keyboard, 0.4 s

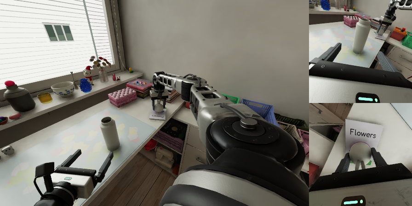R 29 424 655, 0 100 0, -97 0 -23, 62. L -212 363 253, 9 21 97, 100 0 -9, 110. Camera 473, 0 51 86, 100 0 0

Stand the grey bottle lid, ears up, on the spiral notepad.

R> a1 f7 x10
